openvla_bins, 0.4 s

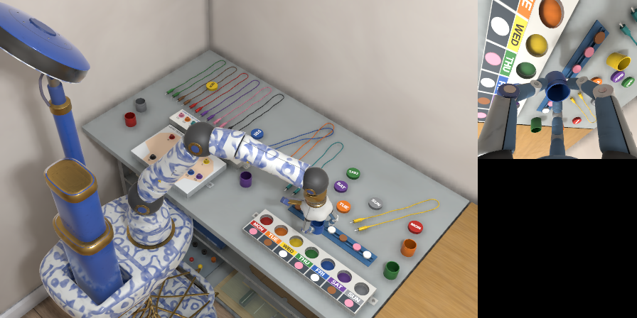R 236 191 1733, 14 53 84, 66 -68 32, 36, tips 0 -26 146, 22 13 146, -23 13 146. Base. Camera 1487, 2 -69 -73

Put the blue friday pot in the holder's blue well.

147 181 93 128 130 126 37 128 128 128 128 128 128 128 128 128 128 128 128
